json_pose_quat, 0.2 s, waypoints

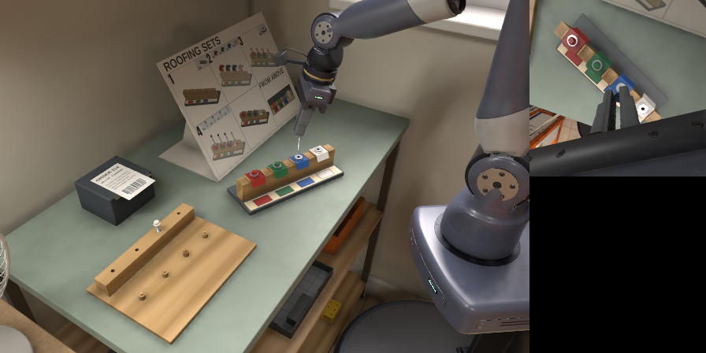R 398 -230 147, 24 0 -97, -2 -100 0, 9. Base. Camera 554 616 672, -8 -79 -61, -100 9 1
{"arm": {"position": [0.398, -0.230, 0.147], "rotation": [0.000, -0.993, 0.012, -0.121], "gripper": 0.009}, "base": [0.000, 0.000, 0.000]}

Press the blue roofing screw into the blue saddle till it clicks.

{"arm": {"gripper": 0.000}}
